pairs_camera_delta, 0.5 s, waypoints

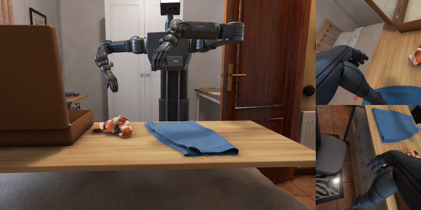R -296 -106 1384, -13 91 38, 76 34 -55, 70, tips 13 -2 105, 18 81 105, 3 81 105, -11 80 103, -23 82 89. L 12 -157 929, 0 99 15, 62 -12 78, 81, tips 13 10 103, 18 -89 104, 3 -89 106, -11 -90 102, -23 -88 86. Base. Camera 1090, 0 -99 -15

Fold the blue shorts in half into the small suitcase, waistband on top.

R: position x=+23 y=+6 z=-40 rotation rx=-1.9 ry=+2.6 rz=-0.3 grip=+3 thumb thumb_x=+0 thumb_y=-2 thumb_z=+0 index index_x=+0 index_y=+1 index_z=+0 middle middle_x=+0 middle_y=+2 middle_z=+0 ring ring_x=+0 ring_y=+2 ring_z=+0 little little_x=+0 little_y=+0 little_z=+0 | L: position x=+26 y=+7 z=+3 rotation rx=+0.0 ry=-2.5 rz=-0.5 grip=-1 thumb thumb_x=+0 thumb_y=-1 thumb_z=+1 index index_x=+0 index_y=+0 index_z=+1 middle middle_x=+0 middle_y=+0 middle_z=+0 ring ring_x=+0 ring_y=+0 ring_z=+0 little little_x=+0 little_y=+0 little_z=+1 | base forward=+0 left=+0 turn_left=+0.0
